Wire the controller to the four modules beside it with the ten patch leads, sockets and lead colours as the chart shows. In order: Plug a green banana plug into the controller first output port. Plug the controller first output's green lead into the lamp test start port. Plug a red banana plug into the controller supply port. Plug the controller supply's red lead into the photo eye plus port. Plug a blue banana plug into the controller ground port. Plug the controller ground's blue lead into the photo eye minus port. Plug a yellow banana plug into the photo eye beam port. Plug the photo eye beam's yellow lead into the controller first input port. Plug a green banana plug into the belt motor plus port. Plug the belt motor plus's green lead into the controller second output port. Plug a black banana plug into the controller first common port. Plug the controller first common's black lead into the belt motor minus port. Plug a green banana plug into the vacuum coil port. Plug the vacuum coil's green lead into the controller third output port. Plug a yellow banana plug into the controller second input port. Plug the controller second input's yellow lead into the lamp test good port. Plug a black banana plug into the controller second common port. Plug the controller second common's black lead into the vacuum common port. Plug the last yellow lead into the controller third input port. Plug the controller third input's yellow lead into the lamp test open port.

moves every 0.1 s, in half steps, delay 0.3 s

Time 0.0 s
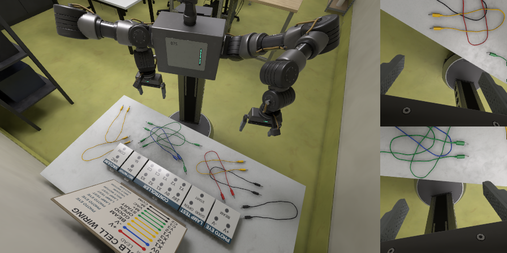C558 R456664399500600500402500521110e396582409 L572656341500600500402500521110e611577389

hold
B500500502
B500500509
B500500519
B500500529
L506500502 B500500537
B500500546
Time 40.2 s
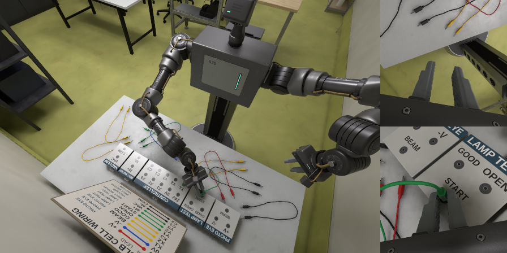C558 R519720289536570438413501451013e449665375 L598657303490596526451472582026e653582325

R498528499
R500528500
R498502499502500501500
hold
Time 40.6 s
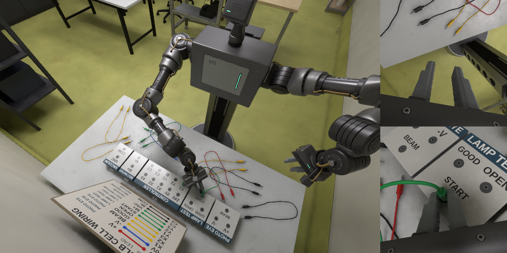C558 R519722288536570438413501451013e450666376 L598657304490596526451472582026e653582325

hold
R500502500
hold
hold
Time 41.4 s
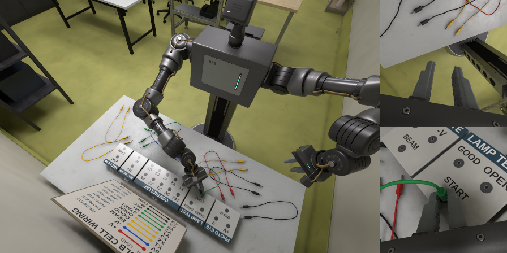C558 R519722288535570438413501451013e450666376 L598657303490596526450472582026e653582325

R499498502500500500513
hold
hold
hold
R497494503 L496502501
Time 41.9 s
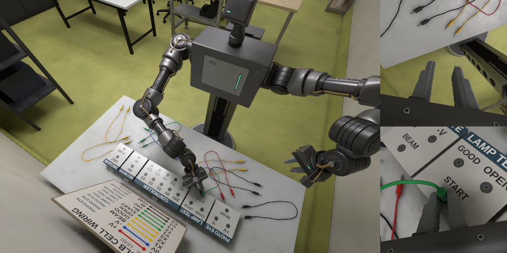C558 R519722288535571439413501451015e450666376 L598657303490596527450472582026e653582325

R490470518 L470514500494508500500
R479442535 L445528500487518502500
R465416551503500499500 L426546499480532502500
R455404562507502498500e436434518 L422564500475542500500
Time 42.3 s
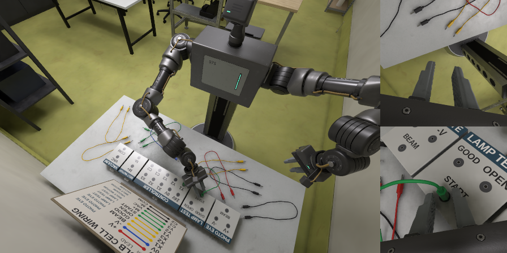C558 R518719290535571439413501451026e448665376 L596658303491596525452474584026e652582324

R443408571520504497500 L426576499469550498500e437520457
R433416580531506496500 L432584499467554497500e433536449
R423428587539508497500 L439584498466558494500e420538451
R417440592542510496500e443412535 L444578497465562490500e406526459
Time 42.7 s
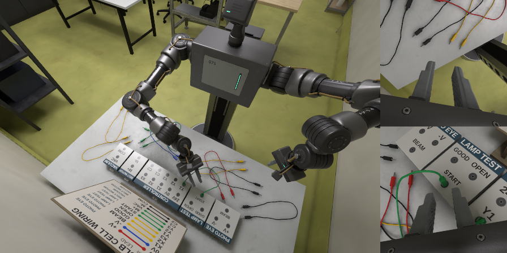C558 R509701302535574442412505452026e436653380 L581670303497599511477489597026e640583317

R410448598541512498500e442404545 L443570499465564485500
R408452599539512499500e440390557 L445564500466562482500
R407454601539510499500e447386566 L447560500466562475500
R407456601538510501500e450394576 L449558499468562472500
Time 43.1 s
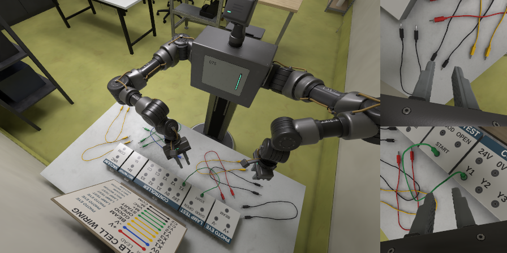C558 R493688320534586461409519462026e424635387 L570686302503599487519512597026e621589308

R405456602535510502500e459404579 L448558498469562468500e329530510
R405456600534512501500e466414584 L448556498470558464500e324536523
R405456602531510502500e471420587 L445558500472556460500e324554536
R405456602527508503500e479424590 L443562499473554457500e326564555
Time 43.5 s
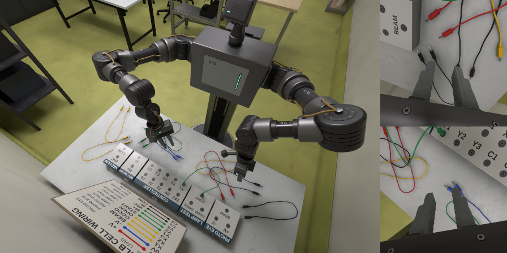C558 R474679341531593481407526475026e414614402 L559699302511592462561524575026e590594307

R407454603524508504500e486420595 L450568493475550457500e338572568
R407456601522508504500e494426595 L457570489478542460500e368582562
R407456601518506502500e498434595 L472568484485528469500e424590535
R408456599516504503500e501446594 L486562480490518480500e464584511
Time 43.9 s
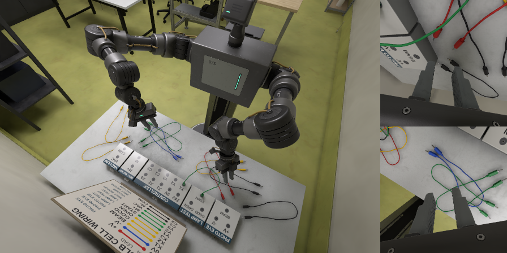C558 R455671361529596496405528486026e409598421 L548712302517579441590512542026e556606317

R411458596512504502500e505456589 L499540485
R417460590510502501500e510458580
R427466580506502502500e510470567
R443472565e505484553
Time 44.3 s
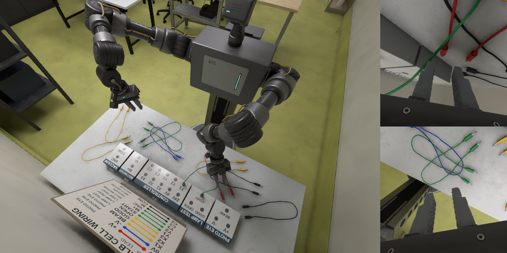C558 R436662381527596504404528493026e409587441 L544724299520571432596500528026e545622322

R468486537502500501500 L500500500
R487494512
hold
hold
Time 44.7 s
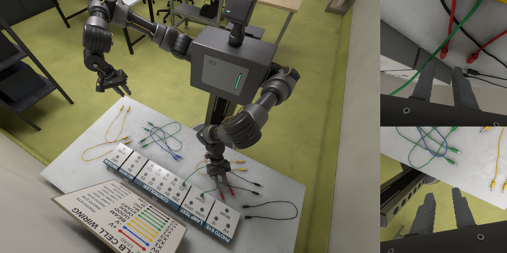C558 R424656395527596506404528494026e410584453 L544723299520571432596500528026e545622322

hold
hold
L503508486
L508518471500498500500
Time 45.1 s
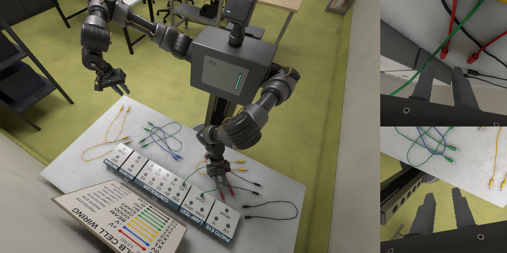C558 R424656395527596507404527494026e410584452 L544724298520571432596500528026e545622322

L512528460500496500500
L515534459
L512536466501498498500
L509532475e519534483
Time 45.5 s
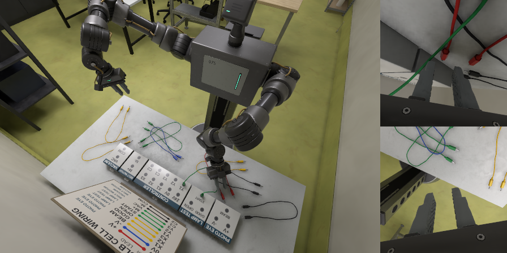C558 R424656395527596507404527494026e410584452 L545727294521571432596500529026e548624319

L505524485e517528483
L505518491
hold
hold
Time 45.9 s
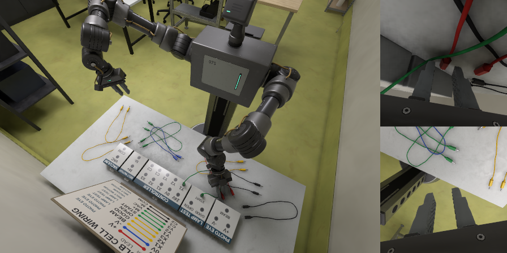C558 R424656395527596507404527494026e410584452 L547733288522571433595499530026e552631316

L500504500502500501473
hold
hold
hold
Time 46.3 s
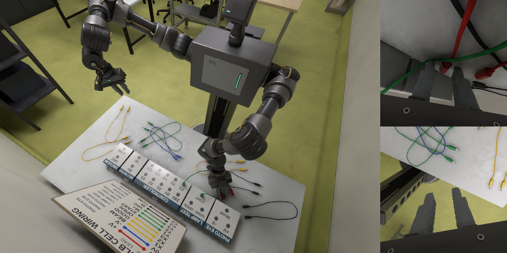C558 R424656395527596507404527494026e410584452 L547734288521571433595500530026e552631315

hold
hold
hold
L504496499
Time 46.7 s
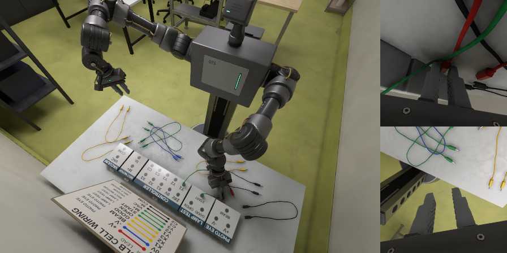C558 R424656395527596507404527494026e410584452 L547734288521571433595500530013e552631315

L506486500
L512468496
L519454494
L526436492
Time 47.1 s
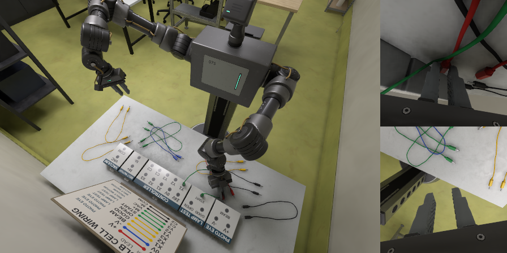C558 R424656395527596507404527494026e410584452 L547733287521571433595500530013e553630315

L527428495
L524430498
L516442502
L508466501
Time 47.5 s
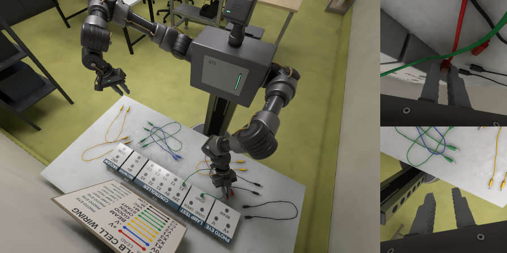C558 R424656395527596507404527494026e410584452 L552721286521571433595500530013e558619312

hold
L500500500
Le492498506
hold
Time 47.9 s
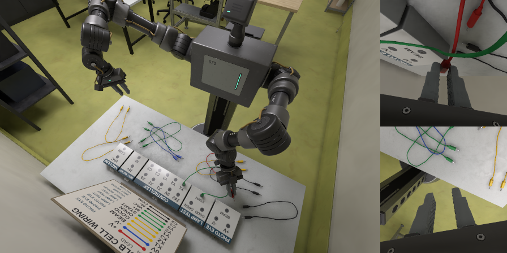C558 R424656395527596507404527494026e410584452 L554713286521571433595500530013e561612312

hold
hold
hold
L499466504
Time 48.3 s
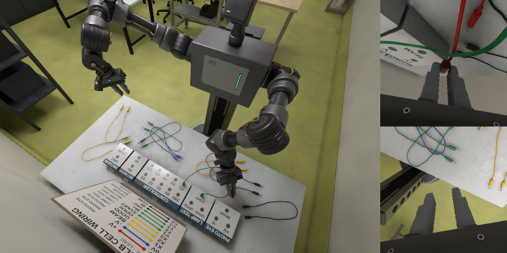C558 R424656395527596507404527494026e410584452 L554713287521571433595500530013e560612313

L494430511
L487398525502506501500e511400529
L482388540506512502500e507374551
L476382551508520501500e522368557
L472380556510524501500e545376554
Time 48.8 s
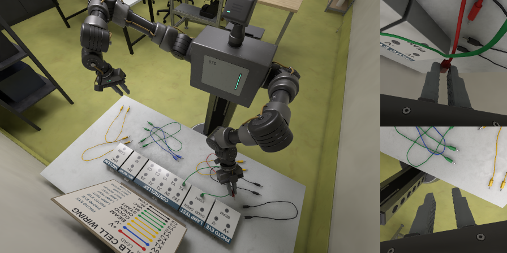C558 R424656394527596507404527494026e410584452 L553704288521571433595500530013e562600315

L473376552510528501500e569382550
L478374545510528501500e591388549
L484372539510530501500e611400547
L486366533509530503500e626412546
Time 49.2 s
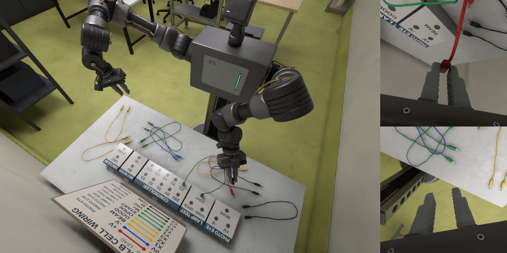C558 R424656395527596507404528494026e410584452 L548680298510575435599500515013e570574327

L491364526509532503500e636434535
L493364521509532503500
L495364515507534505500
L496364511506534506500
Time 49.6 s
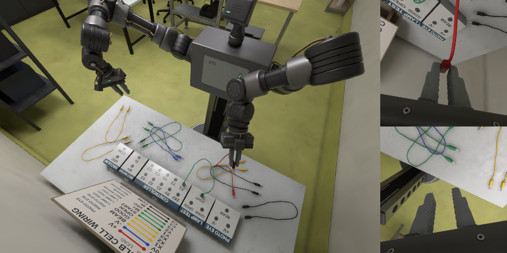C558 R424656395527596507404528494026e410584452 L544653306496579439600501494013e594556336

L498366512504538506500e613490534
L499366510504540506500e601496533
L497368508503546510500e588510516
L497372508500550511500e576520501
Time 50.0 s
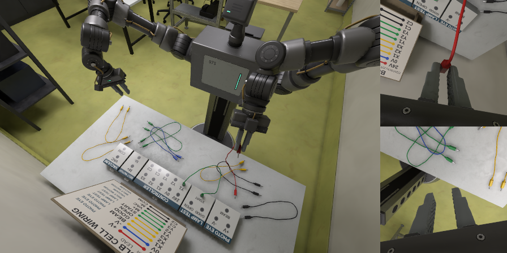C558 R424656395527596507404527494026e410584452 L544625309479582446595505471013e619551342

L495384507497556514500e565530485
L492394510497560516500e552534478
L484414520493562519500e540542463
L473434533490562522500e533544461
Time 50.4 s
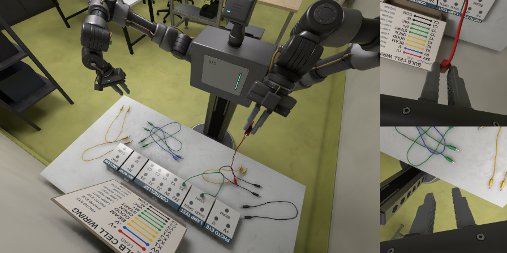C558 R424656395527596507404527494026e410584452 L543599311458580458580511441013e636555344

L457456549487562525500
L445474565484560526500
L432494584484554526500
L421510597484546526500
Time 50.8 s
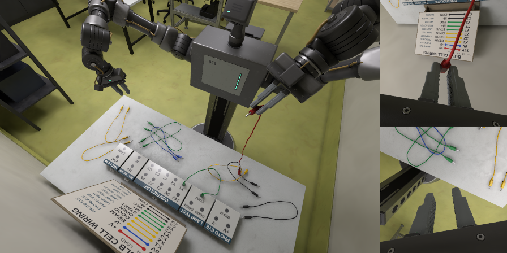C558 R424656395527596507404527494026e410584452 L539582316433571478545515412013e643563336

L414520605487538525500e469514468
L410526610488532521500e452502474
L412534611489528519500e436494477
L419546599491524518500e430496477
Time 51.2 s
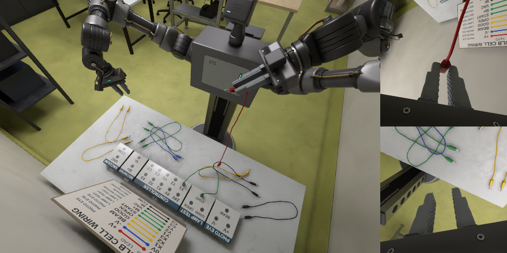C558 R424656395527596507404527494026e410584452 L525581334417555497509509401013e640568329

L458560547500514513500
L504572489511502504500
L545574439529486497500
L564570414545474493500
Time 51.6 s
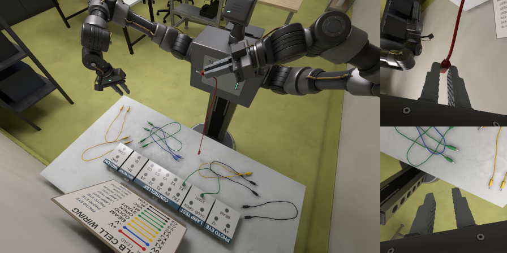C558 R424656395527596507404527494026e410584452 L509588354411545509490501400013e629568324

L564574408553466487500
L553582415558462486500e558562486
L542588422560460485500
L535592423562458486500
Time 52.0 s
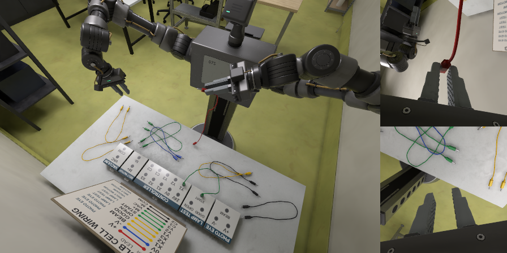C558 R424656394527596507404527494026e410584452 L517603341411544509502524403013e640583317

L530594426564454487500
L523596428565450489500
L511594434565448491500e501538485
L500592441567446492500
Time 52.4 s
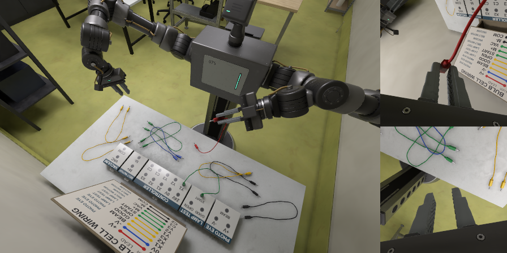C558 R424656395527596507404528494026e410584452 L526621325414550504532561427013e649596315

L486592449567444492500
L477590452568442492500
L467588455568442494500
L462586457567438496500
